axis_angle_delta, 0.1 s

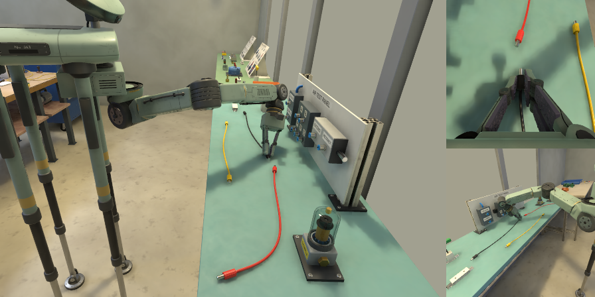R 724 -256 25, -33 -50 -80, -94 28 21, 14. Base. Camera 189 -1082 503, 34 83 -44, 93 -36 5

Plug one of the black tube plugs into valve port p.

position: 0.3 0.2 1.7; rotation: 0.00 -0.15 0.99 1.8; gripper: 0.0
